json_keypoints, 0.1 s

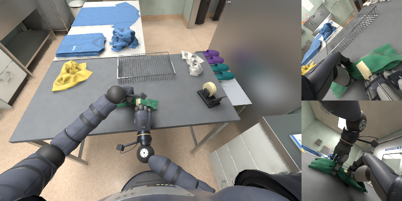R 472 22 892, 88 7 -46, 47 -8 88, 0, tips 15 41 125, 21 51 126, 5 48 126, -13 47 122, -28 49 110. L 545 61 857, 2 -1 -100, -99 17 -2, 14, tips 15 -29 124, 21 -58 125, 4 -58 125, -13 -53 122, -27 -59 109. Base. Head -6 54. Camera 123 -7 1438, 58 -6 -81, -10 -99 0
{"right": {"points": [365.8, 13.2, 947.5, 467.2, 22.5, 883.2, 476.6, 20.9, 900.8], "thumb": [14.8, 41.3, 124.9], "index": [21.3, 51.0, 125.8], "middle": [4.5, 48.4, 125.6], "ring": [-12.7, 46.6, 121.7], "little": [-27.9, 48.7, 109.6]}, "left": {"points": [543.0, 61.8, 976.7, 528.4, 63.8, 856.3, 562.2, 58.0, 857.0], "thumb": [15.4, -28.6, 124.4], "index": [21.1, -57.5, 125.3], "middle": [3.8, -58.2, 125.3], "ring": [-12.9, -52.9, 121.6], "little": [-27.4, -58.6, 109.4]}, "base": [0.0, 0.0, 0.000], "head": [-0.102, 0.948]}

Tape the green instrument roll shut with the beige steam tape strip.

{"right": {"points": [363.7, 13.5, 947.6, 465.1, 22.7, 883.4, 474.5, 21.1, 901.0], "thumb": [17.2, 64.0, 115.6], "index": [19.7, 38.0, 120.9], "middle": [4.9, 42.0, 122.2], "ring": [-12.7, 46.5, 121.7], "little": [-27.8, 48.6, 109.6]}, "left": {"points": [543.2, 61.7, 977.0, 529.4, 63.5, 856.7, 561.5, 58.0, 857.3], "thumb": [15.4, -30.8, 123.9], "index": [21.1, -58.0, 125.2], "middle": [3.8, -58.1, 125.3], "little": [-27.3, -58.2, 109.4]}, "head": [-0.105, 0.947]}
